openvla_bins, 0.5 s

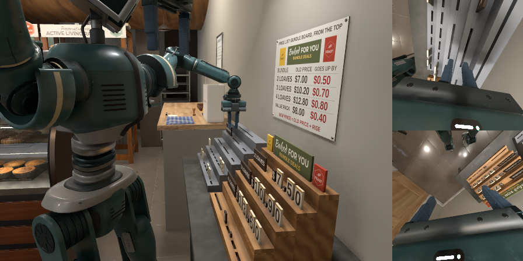R -52 -168 508, 0 98 22, 42 -20 89, 110. L 178 -22 1225, 0 98 20, 100 -2 9, 22. Base. Camera 1288, 0 -98 -22

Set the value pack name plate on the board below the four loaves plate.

128 128 128 128 128 128 255 131 107 220 129 128 127 51 128 128 128
